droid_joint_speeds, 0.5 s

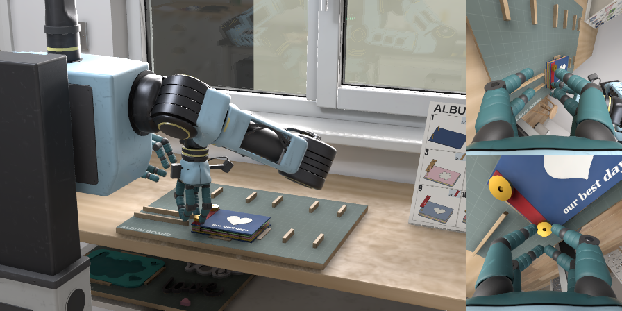R joints 48 48 -69 132 -115 96 30, 315 -122 856, -5 6 -100, -69 -73 -1, 18, tips 18 -17 131, 19 18 131, -19 7 127, -19 -7 127. L joints 43 47 -58 112 -88 54 -45, 428 12 916, 3 -78 -62, -3 -62 78, 31, tips 19 23 131, 19 -24 131, -19 -24 131, -19 24 131. Torso joints 686. Base. Camera -1130 -885 1513, 87 40 -30, 41 -91 -1

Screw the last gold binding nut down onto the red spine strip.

[-0.24, -0.09, 0.24, -0.01, -0.25, 0.11, 1.99, 0.96, 0.000, 0.000, 0.000, 0.000, 0.000, 0.000, 0.000, 0.000, 0.000, 0.000, 0.000, 0.000, 0.00, 0.00, 0.00, 0.00, 0.00, 0.00, 0.00, 0.72, 0.000, 0.000, 0.000, 0.000, 0.000, 0.000, 0.000, 0.000, 0.000, 0.000, 0.000, 0.000, 0.000, 0.000, 0.000, 0.000]
